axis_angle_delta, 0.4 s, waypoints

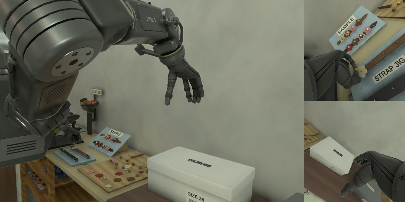R 372 -371 419, 0 0 -100, 100 0 0, 81, tips 13 -10 103, 18 89 104, 3 90 105, -11 90 102, -24 88 86. L 475 515 50, 0 -1 -100, -100 1 0, 2, tips 15 -28 90, 17 -47 92, 6 -38 53, -9 -36 47, -18 -35 43. Base. Camera -104 -767 494, 68 72 -13, 73 -68 2

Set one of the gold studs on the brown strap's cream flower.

right position: 0.0 0.0 0.0; rotation: 0.97 0.25 -0.01 0.1
left position: 0.0 0.2 -0.1; rotation: 0.96 -0.29 0.04 0.2; gripper: 0.0; thumb: 0.0 -0.3 -0.1; index: -0.1 0.4 -0.2; middle: 0.0 0.0 0.2; ring: 0.0 0.0 0.0; little: 0.0 0.1 0.1
base: 0.0 0.0 0.0
